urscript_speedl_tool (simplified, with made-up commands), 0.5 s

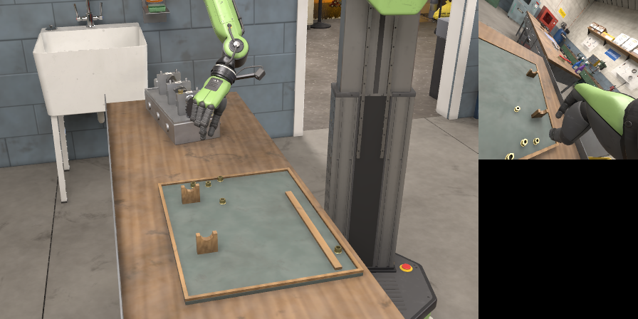R -87 545 1303, -20 98 -8, -43 -16 -89, 13, tips 15 28 124, 15 66 125, 7 44 75, -10 40 66. Base. Camera 1562, -1 43 90, 100 1 0

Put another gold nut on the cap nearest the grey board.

speedl(in_tool([0.014, -0.017, 0.098, 0.00, 0.00, 0.00]), a=5)
rq_move(222)
set_thumb([0.000, 0.000, 0.000])
set_index([0.000, 0.000, 0.000])
set_middle([0.000, 0.000, 0.000])
set_ring([0.000, 0.000, 0.000])
set_base([0.000, 0.000, 0.000])
